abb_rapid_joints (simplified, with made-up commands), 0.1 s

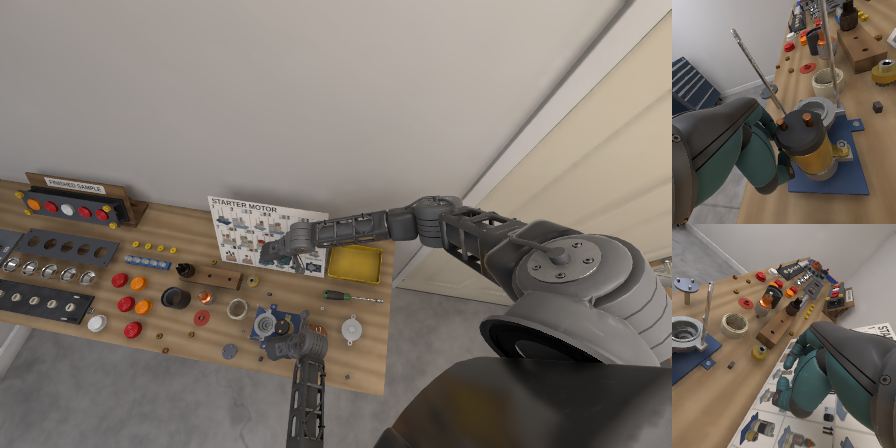R joints 29 30 -63 77 40 -33 4, 519 -109 173, 0 1 -100, 77 63 0, 5, tips 18 32 106, 18 62 108, 6 43 74, -10 40 66. L joints -2 -1 -47 66 -43 -72 121, 351 58 68, 12 -7 -99, -57 -82 -1, 0, tips 18 -35 106, 19 -56 108, 7 -44 63, -10 -42 56. Torso joints 744. Base. Camera 200 -46 1027, 28 -32 -90, -75 -66 0
T_ROB_R: MoveAbsJ [28.9,30.4,-62.6,76.8,39.9,-33.1,4.4], v10, fine, tool0;
T_ROB_R: g_MoveTo 5.0;
T_ROB_R: Set_thumb [17.6,32.5,106.5];
T_ROB_R: Set_index [18.2,61.7,108.1];
T_ROB_R: Set_middle [6.2,43.2,74.0];
T_ROB_R: Set_ring [-10.0,40.1,65.7];
T_ROB_L: MoveAbsJ [-1.9,-0.7,-46.9,65.9,-42.9,-72.1,121.0], v10, fine, tool0;
T_ROB_L: g_MoveTo 0.1;
T_ROB_L: Set_thumb [17.5,-35.0,105.8];
T_ROB_L: Set_index [18.7,-55.7,107.8];
T_ROB_L: Set_middle [6.5,-44.4,63.3];
T_ROB_L: Set_ring [-10.0,-42.1,55.7];
Set_torso [744.3];
Set_base [0.0,0.0,0.0];

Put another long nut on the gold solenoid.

T_ROB_R: g_MoveTo 5.3;
T_ROB_R: Set_thumb [17.6,32.2,106.6];
T_ROB_R: Set_index [18.1,61.8,108.1];
T_ROB_R: Set_middle [6.1,43.3,73.6];
T_ROB_R: Set_ring [-9.9,40.1,65.8];
T_ROB_L: MoveAbsJ [-1.9,-0.8,-46.9,65.6,-43.0,-71.9,121.1], v20, fine, tool0;
T_ROB_L: g_MoveTo 0.0;
T_ROB_L: Set_thumb [18.0,-40.8,103.2];
T_ROB_L: Set_index [19.7,-50.0,105.3];
T_ROB_L: Set_middle [6.5,-44.4,63.2];
T_ROB_L: Set_ring [-10.0,-42.2,55.6];
Set_base [-0.1,-0.1,0.0];
